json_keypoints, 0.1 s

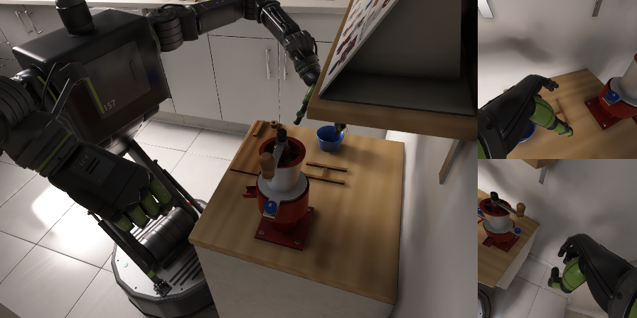R 497 -232 323, -5 17 -98, 96 28 0, 14, tips 18 26 107, 17 68 108, 6 43 74, -10 40 66, -21 39 60. L 515 268 157, 11 -62 -78, -98 -18 0, 94, tips 15 8 124, 24 -101 126, 6 -101 125, -10 -41 66, -21 -39 60. Base. Camera 817 -362 686, -51 53 -68, 78 61 -10
{"right": {"points": [502.4, -252.4, 441.0, 480.1, -237.1, 322.8, 513.0, -227.5, 322.8], "thumb": [17.6, 26.4, 106.8], "index": [17.1, 68.1, 107.7], "middle": [6.2, 43.3, 73.9], "ring": [-9.6, 40.4, 66.1], "little": [-21.3, 38.9, 59.6]}, "left": {"points": [501.1, 341.8, 250.5, 458.8, 257.3, 157.1, 570.7, 278.2, 156.9], "thumb": [14.8, 7.6, 124.3], "index": [23.7, -101.1, 125.6], "middle": [6.2, -101.3, 125.3], "ring": [-9.5, -40.6, 66.1], "little": [-21.0, -38.7, 59.8]}, "base": [0.0, 0.0, 0.000]}

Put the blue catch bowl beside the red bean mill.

{"right": {"points": [502.5, -252.4, 440.9, 480.0, -237.2, 322.8, 513.3, -227.4, 322.8], "thumb": [17.6, 25.6, 106.7], "index": [17.1, 68.8, 107.8], "middle": [6.2, 43.6, 73.3], "ring": [-9.6, 40.5, 65.9], "little": [-20.8, 38.7, 59.4]}, "left": {"points": [497.6, 390.6, 213.6, 454.5, 300.6, 126.0, 566.7, 318.5, 126.1], "thumb": [14.9, 7.1, 124.6], "index": [23.7, -101.0, 125.6], "middle": [6.1, -101.5, 125.0], "ring": [-9.6, -40.8, 65.3], "little": [-20.8, -38.6, 59.8]}}
